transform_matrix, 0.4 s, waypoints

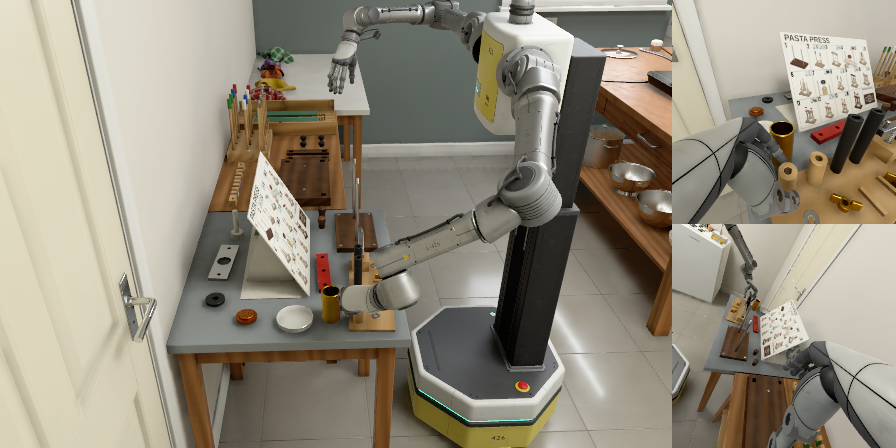R 503 -418 374, 0 0 -100, 50 87 0, 104, tips 9 -10 133, 25 112 135, 6 113 135, -11 113 131. L 510 434 63, -10 -57 -82, -98 17 0, 26, tips 14 -22 134, 17 -79 135, 7 -47 81, -11 -44 71. Base. Camera 600 1612 1007, -2 -86 -51, -100 3 0
right matrix: -0.867 0.498 -0.001 0.503 0.498 0.867 0.002 -0.418 0.002 0.001 -1.000 0.374; gripper: 0.104; thumb: 0.009 -0.010 0.133; index: 0.025 0.112 0.135; middle: 0.006 0.113 0.135; ring: -0.011 0.113 0.131
left matrix: -0.142 -0.985 -0.099 0.510 -0.805 0.173 -0.567 0.434 0.576 -0.001 -0.818 0.063; gripper: 0.026; thumb: 0.014 -0.022 0.134; index: 0.017 -0.079 0.135; middle: 0.007 -0.047 0.081; ring: -0.011 -0.044 0.071
base: 0.000 0.000 0.000

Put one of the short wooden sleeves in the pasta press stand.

right matrix: -0.867 0.498 0.000 0.502 0.498 0.867 0.002 -0.418 0.001 0.002 -1.000 0.374; middle: 0.007 0.113 0.135
left matrix: -0.142 -0.985 -0.099 0.510 -0.806 0.173 -0.567 0.434 0.575 -0.001 -0.818 0.063; gripper: 0.016; thumb: 0.015 -0.028 0.134; index: 0.017 -0.074 0.135
